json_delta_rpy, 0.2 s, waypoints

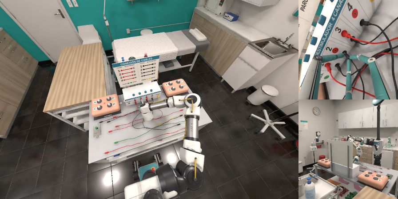R 704 -97 38, 79 2 -62, -62 -2 -79, 16, tips 0 -22 199, 8 7 201, -7 7 200. Base. Camera 148 -25 971, 53 -15 -84, -27 -96 0

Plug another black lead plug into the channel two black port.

{"arm": {"position": {"x": -2.5, "y": -0.4, "z": 0.8}, "rotation": {"roll": 0.0, "pitch": -0.2, "yaw": 0.0}, "grip": 0.00, "index": {"index_x": -8.4, "index_y": -3.5, "index_z": -3.0}, "middle": {"middle_x": 9.3, "middle_y": -2.5, "middle_z": -3.0}}}
